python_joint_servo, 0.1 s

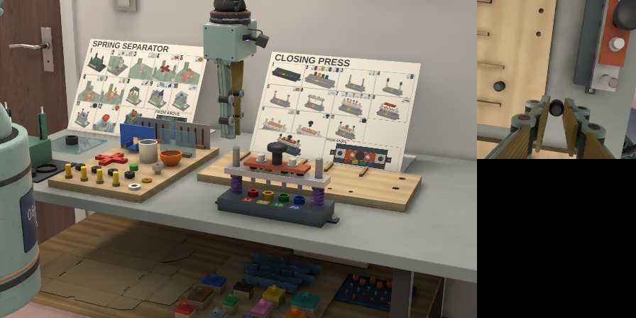R joints -17 30 130 3 20 46, 573 176 159, 1 2 -100, -52 -85 -2, 22. Torso joints 152. Base. Camera 387 -1381 579, 12 94 -30, 99 -13 0
arm.servo_j([-0.303, 0.517, 2.270, 0.058, 0.341, 0.795])
arm.gripper.move(0.022)
torso.move(0.152)
base.move(0.000, 0.000, 0.000)

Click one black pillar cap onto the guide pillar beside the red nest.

arm.servo_j([-0.225, 0.480, 2.282, 0.002, 0.378, 0.771])
arm.gripper.move(0.013)
